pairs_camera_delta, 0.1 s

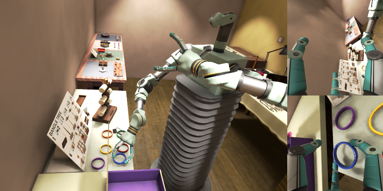R -145 346 1039, -48 85 -21, 32 40 86, 84, tips 0 -47 147, 44 26 147, -44 26 147. L 114 -164 759, -48 -42 77, 77 22 60, 142, tips 0 82 147, 71 -41 147, -71 -41 147. Base. Camera 890, 11 -86 -49

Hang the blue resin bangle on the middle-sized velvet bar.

R: position x=+11 y=-29 z=+6 rotation rx=-1.3 ry=+14.3 rz=+0.1 grip=-16 thumb thumb_x=+0 thumb_y=+0 thumb_z=+0 index index_x=-9 index_y=-3 index_z=-1 middle middle_x=+9 middle_y=-3 middle_z=-1 | L: position x=+0 y=+0 z=+0 rotation rx=-0.1 ry=+0.0 rz=-0.1 | base forward=+0 left=+0 turn_left=+0.0
